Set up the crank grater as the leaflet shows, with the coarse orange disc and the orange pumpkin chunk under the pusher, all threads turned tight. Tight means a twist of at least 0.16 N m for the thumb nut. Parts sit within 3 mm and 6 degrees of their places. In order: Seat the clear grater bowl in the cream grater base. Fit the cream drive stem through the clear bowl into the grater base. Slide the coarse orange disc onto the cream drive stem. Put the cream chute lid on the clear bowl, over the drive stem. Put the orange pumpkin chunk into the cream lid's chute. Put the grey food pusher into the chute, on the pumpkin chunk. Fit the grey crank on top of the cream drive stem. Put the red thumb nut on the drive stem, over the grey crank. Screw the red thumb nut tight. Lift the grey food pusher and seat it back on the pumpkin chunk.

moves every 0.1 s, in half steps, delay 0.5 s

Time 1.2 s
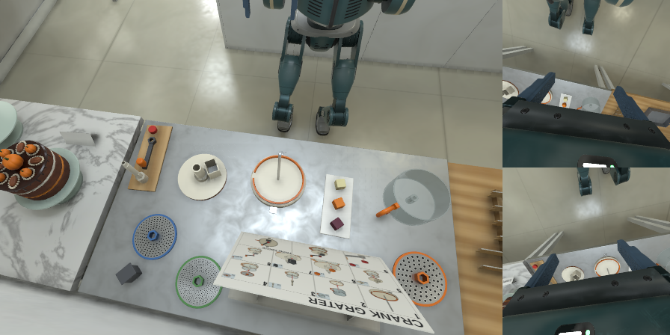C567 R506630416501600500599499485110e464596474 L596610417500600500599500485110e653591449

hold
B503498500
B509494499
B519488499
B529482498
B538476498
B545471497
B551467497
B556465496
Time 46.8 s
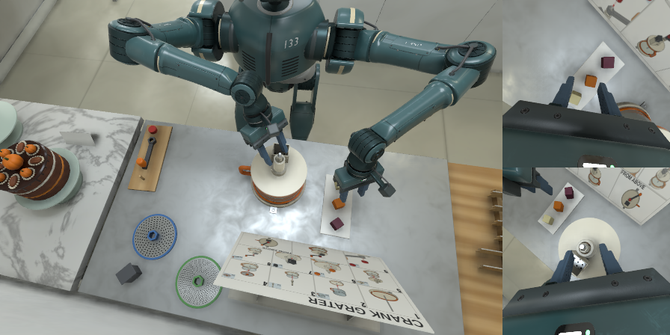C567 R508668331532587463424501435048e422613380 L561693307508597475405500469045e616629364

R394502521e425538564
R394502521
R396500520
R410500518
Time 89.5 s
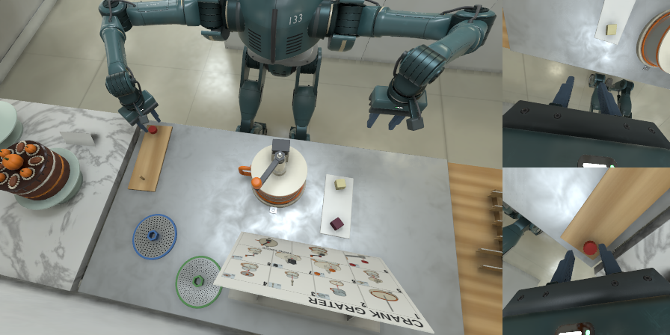C567 R398702379500600500431500428046e380648452 L579663348500600500401500516045e629632396

hold
hold
hold
R498518500
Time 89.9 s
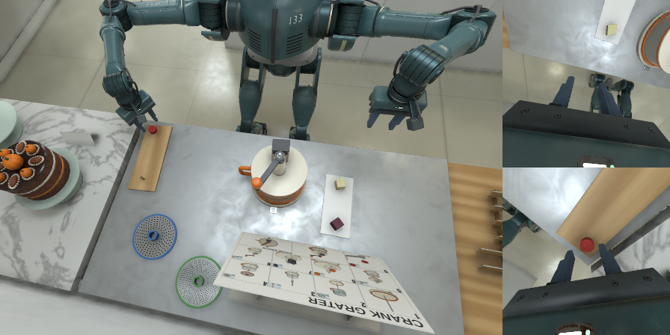C567 R396703380500600500433500426046e380649453 L579663348500600500401500516045e629632396

R496536500500498500500
R496546502
R498542500
R500526500
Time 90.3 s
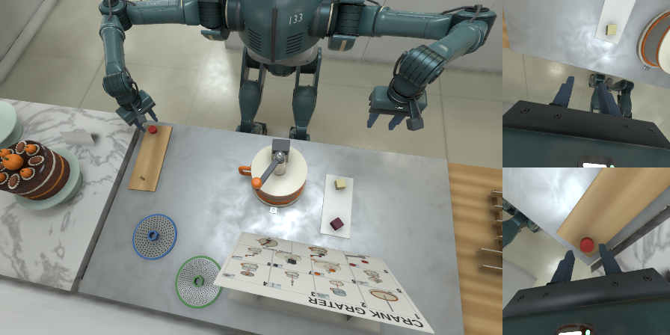C567 R396703380500600500433500426046e380648453 L579663348500600500401500516045e630632396

R500510500
hold
R500500500498500502460
R500500500500500502460
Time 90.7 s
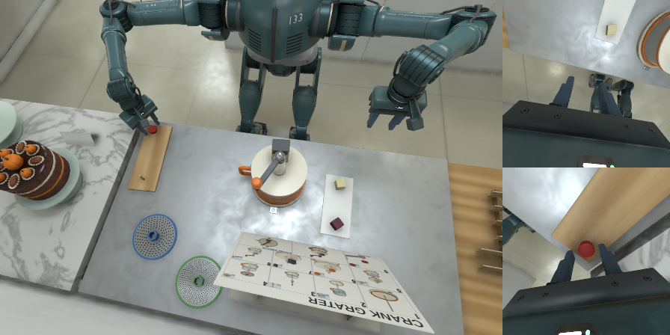C567 R396710380500600500433500426046e380649453 L579663348500600500401500516045e630632396

R500500500500500500460
R500500500500500500466
R500500500
R500500500500500500500
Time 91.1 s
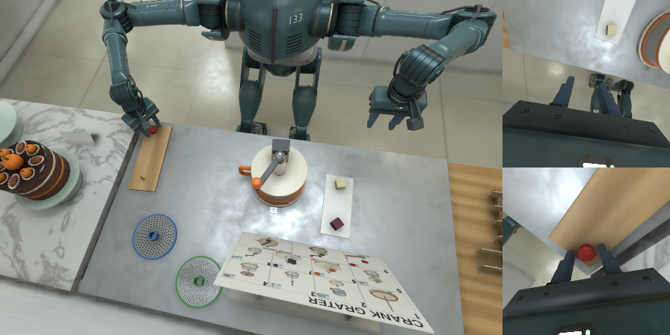C567 R396712380500600500433500426046e380650452 L579663348500600500401500516045e630632396

hold
hold
hold
R500498500
R500490500e500488500 L500492500e500492500
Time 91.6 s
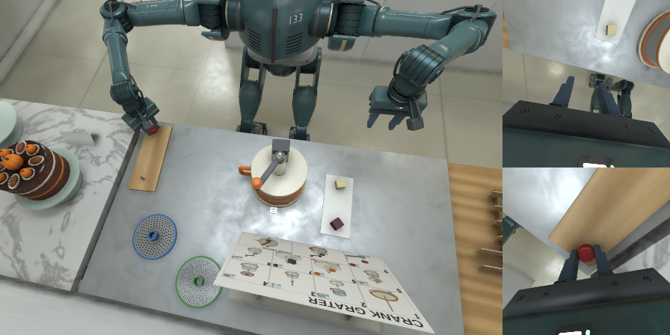C567 R396712380500600500433499426029e380650453 L579663348500600500401500516045e630632396

R500476500e500472500 L500476500e500478500
R500460500e500460500 L500458500e500462500
R500448500e500454500 L500448500e498452500
R500446500e500454500 L500446500e498452500
R500452500e500456500 L500452500e498456500
R500462500e500460500 L500462500e500462500
R500464500e500462500 L500464500e500464500
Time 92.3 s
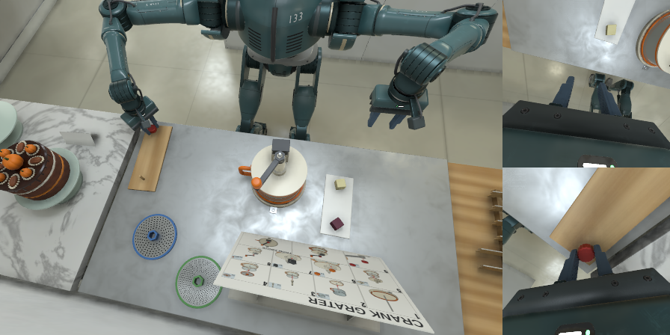C567 R396708380500600500433499426029e380645453 L579660348500600500401500516045e629628396

R500464500e500464500 L500466500e502464500
R502462500e500460500 L500464500e502460500
R500472500e500460498 L500470500e504462502
R500486500e500476498
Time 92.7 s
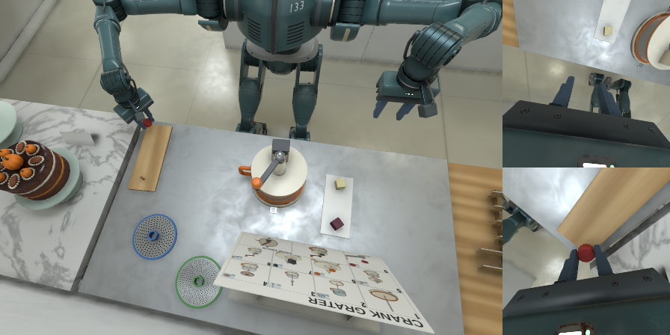C567 R396699380500600500433499426029e380638453 L579650348500600500401500516045e629620396

hold
hold
L500498500
hold
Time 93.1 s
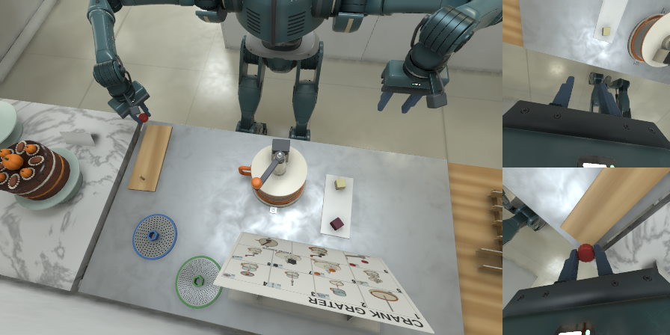C567 R396691380500600500433500426029e380630453 L579643348500600500401500516045e629612396

R502498500
R512496494500492500500
R526492486500484500500
R544486477500474500500
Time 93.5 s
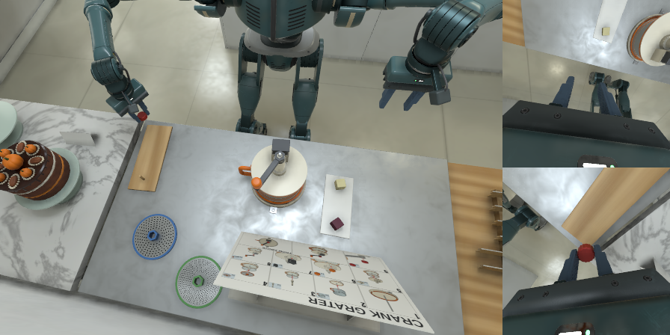C567 R396690380500600500433500426029e380627453 L579641348500600500401500516045e630609396

R555482473500466500500
R561480469500462500500
R563480469500462498500
R563480467500462498500e517478448
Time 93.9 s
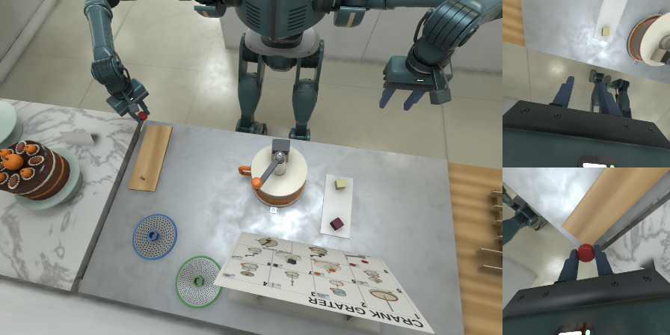C567 R397689379500600500434500424029e380627452 L578641348500600500401500516045e630609396

R563480469500460500500e519474450
R563480469500460500500
R565480469500462500500
R563480467500462500500
